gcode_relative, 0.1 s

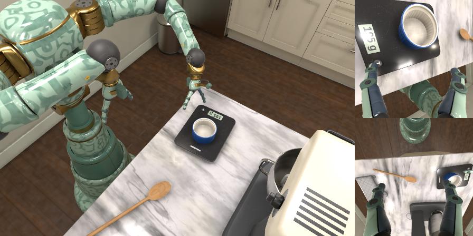R 356 -38 306, 0 0 -100, 0 100 0, 83, tips 0 -50 96, 0 49 97. L 430 246 96, 34 -42 -84, -20 -91 37, 83, tips 0 59 90, 0 -57 93. Camera 713 -286 818, -34 49 -80, 81 58 2

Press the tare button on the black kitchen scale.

T2 G91 G1 X-0.3 Y0.0 Z12.8
